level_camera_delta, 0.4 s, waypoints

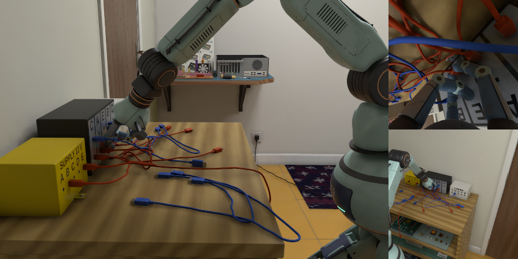R -216 298 953, -51 82 26, -85 -52 -4, 19, tips 0 28 101, 11 2 143, -12 3 143. Base. Camera 1160, 0 26 96, 100 1 0

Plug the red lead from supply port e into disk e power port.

R501500500500500500518t500500500i514508498m489506499 B500500500
